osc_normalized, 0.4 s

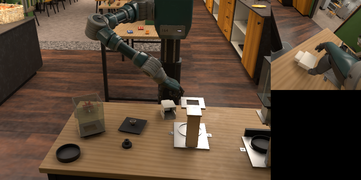R 380 33 118, -16 -7 -98, -40 91 1, 81, tips 15 -1 124, 23 95 126, 6 95 125, -10 40 66, -22 39 60. Base. Camera 1563 112 749, -88 -18 -45, -19 98 -2

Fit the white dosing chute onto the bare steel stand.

[-0.003, 0.000, -0.093, 0.000, 0.010, -0.056, -0.69, 0.000, 0.000, 0.000, 0.000, 0.000, 0.000, 0.000, 0.000, 0.000, 0.000, 0.000, 0.000, 0.000, 0.000, 0.000, 0.000, 0.000, 0.000]
